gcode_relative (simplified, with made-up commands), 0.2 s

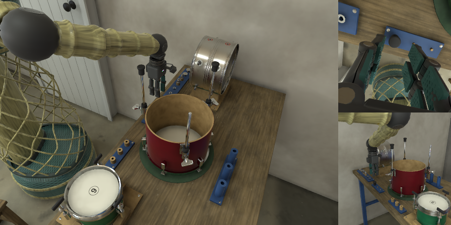R 789 -115 881, 0 0 -100, -44 -90 1, 38. Base. Camera 850 -948 1556, 0 71 -70, 100 2 2

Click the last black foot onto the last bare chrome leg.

G91 G1 X-0.7 Y0.0 Z-2.3
